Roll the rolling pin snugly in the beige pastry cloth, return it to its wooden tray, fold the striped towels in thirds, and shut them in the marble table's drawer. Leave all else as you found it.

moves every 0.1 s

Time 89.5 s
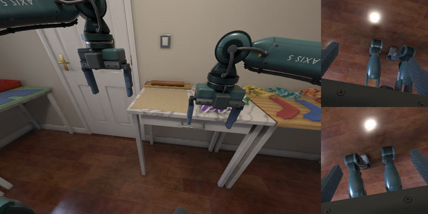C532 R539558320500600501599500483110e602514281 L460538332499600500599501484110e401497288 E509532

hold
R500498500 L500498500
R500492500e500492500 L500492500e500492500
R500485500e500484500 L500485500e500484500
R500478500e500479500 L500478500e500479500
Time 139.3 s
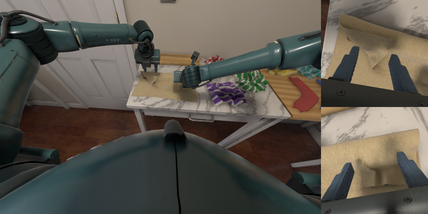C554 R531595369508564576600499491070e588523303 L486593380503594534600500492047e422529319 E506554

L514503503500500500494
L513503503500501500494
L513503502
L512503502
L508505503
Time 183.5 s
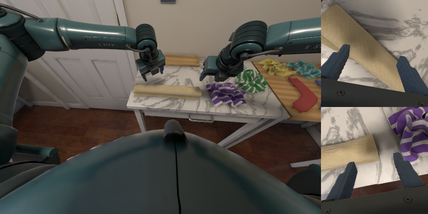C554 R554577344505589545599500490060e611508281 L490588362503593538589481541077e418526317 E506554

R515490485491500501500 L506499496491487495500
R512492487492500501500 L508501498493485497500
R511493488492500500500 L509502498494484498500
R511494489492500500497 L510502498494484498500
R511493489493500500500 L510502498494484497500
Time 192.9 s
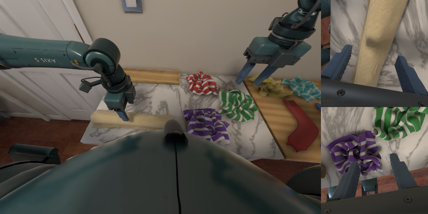C554 R574564322500600500599500490049e622508264 L468590310500600500508500600071e393529303 E506554

Re501490501 Le501493501
Re501490502 Le501492501
Re502488502 Le501491502
Re502487503 Le501490502
Re501486503 Le501489502
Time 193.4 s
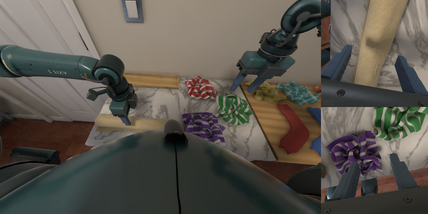C554 R574573322500600500599500490049e622511266 L468599310500600500508500600071e393534304 E506554

Re501486503 Le502489502
Re501487503 Le502490502
Re501487503 Le502491501
R500499500e500489502 L500499500e501492501
R500499500e500491502 Le501493501
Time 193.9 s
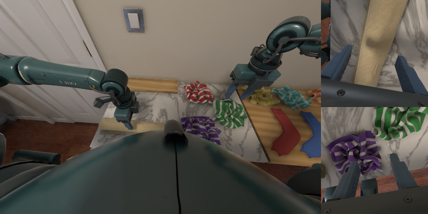C554 R574582322500600500599500490049e623513267 L468608310500600500508500600071e394537305 E506554

Re500493501 Le501495501
R500499500e500495501 Le501496500
hold
hold
hold
hold
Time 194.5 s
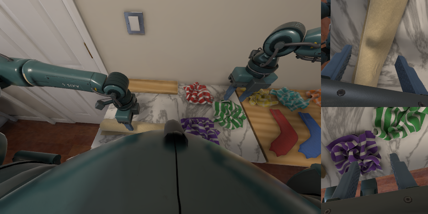C554 R574585322500600500599500490049e623514268 L468611310500600500509500600071e395538305 E506554

L501506502503500500508
L501513504506500499516
L501516504508500499500
L501516505508499499514
L502516505508499499500
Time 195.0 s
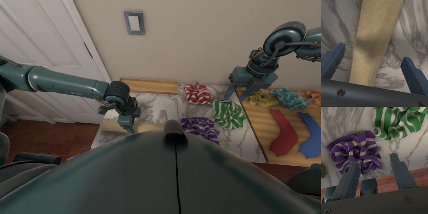C554 R574585322500600500599500490049e623514268 L468617312501599510508490599095e395542306 E506554

L501516505508500499500
L500515501510500500500
L499514497513500500500
L500513495514500499500
L500512495514500498500
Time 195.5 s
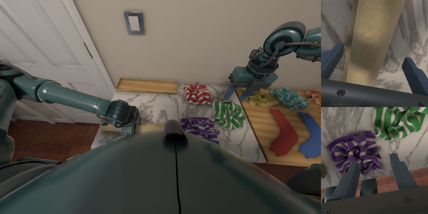C554 R574585322500600500599500490049e623514268 L468625312502595530508470595095e396549305 E506554

L500508499514500498500
L500504503514500499500
L501501505509500499500e505505501
L501501507
L501500508
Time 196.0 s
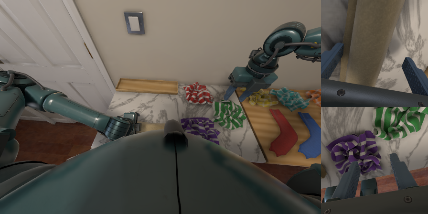C554 R574585322500600500599500490049e623514268 L468627313504588547507453588095e397554305 E506554

L501500507
L501499507
L500500507
L500500505
hold
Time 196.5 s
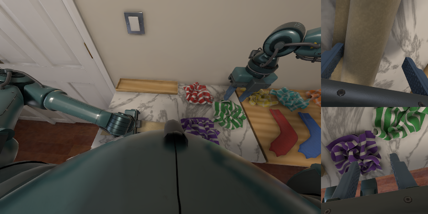C554 R574585322500600500599500490049e623514268 L468627317504588547507453588095e397553305 E506554

hold
hold
hold
hold
hold
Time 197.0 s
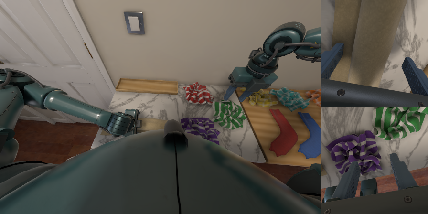C554 R574585322500600500599500490049e623514268 L469627317504588547507453588095e397553305 E506554

hold
L500501500500500500494
L500502499
L500503499
L500503499500500500494
L500503499
